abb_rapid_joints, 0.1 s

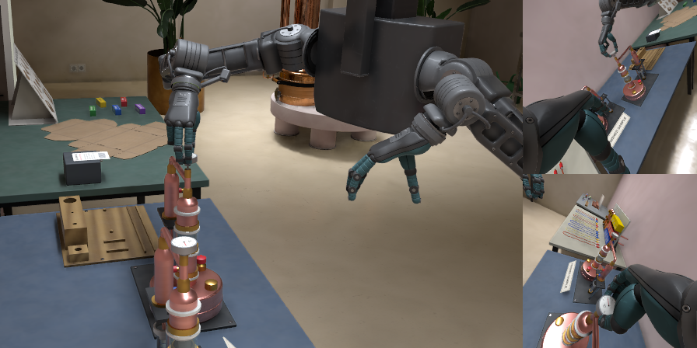R joints 64 52 -58 118 68 -72 23, 511 -130 382, -1 3 -100, 79 61 1, 33, tips 17 23 124, 24 71 125, 7 71 125, -10 43 56. L joints 4 57 16 131 89 -91 -18, 391 300 397, 0 -1 -100, -58 82 0, 96, tips 15 12 123, 21 -106 124, 4 -106 125, -13 -107 122. Torso joints 413. Base. Camera 1390 920 851, -68 -64 -35, -70 71 5
T_ROB_R: MoveAbsJ [63.9,52.1,-57.6,118.2,67.9,-71.8,23.3], vmax, fine, tool0;
T_ROB_R: g_MoveTo 33.3;
T_ROB_R: Set_thumb [16.5,22.7,124.2];
T_ROB_R: Set_index [23.8,71.1,125.4];
T_ROB_R: Set_middle [6.5,70.8,125.0];
T_ROB_R: Set_ring [-10.0,43.0,55.8];
T_ROB_L: MoveAbsJ [4.1,57.3,16.3,131.0,88.6,-90.5,-17.8], vmax, fine, tool0;
T_ROB_L: g_MoveTo 96.0;
T_ROB_L: Set_thumb [15.1,12.0,123.1];
T_ROB_L: Set_index [21.1,-105.7,124.2];
T_ROB_L: Set_middle [4.0,-106.2,125.3];
T_ROB_L: Set_ring [-12.5,-106.9,121.5];
Set_torso [412.6];
Set_base [0.0,0.0,0.0];

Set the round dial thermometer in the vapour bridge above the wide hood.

T_ROB_R: MoveAbsJ [63.2,52.4,-58.0,118.5,67.4,-71.4,23.3], vmax, fine, tool0;
T_ROB_R: g_MoveTo 18.5;
T_ROB_R: Set_thumb [19.1,58.6,110.2];
T_ROB_R: Set_index [21.0,49.8,119.2];
T_ROB_R: Set_middle [5.7,53.2,117.8];
T_ROB_R: Set_ring [-10.0,43.0,55.7];
T_ROB_L: MoveAbsJ [4.1,57.3,16.4,131.1,88.6,-90.6,-17.7], vmax, fine, tool0;
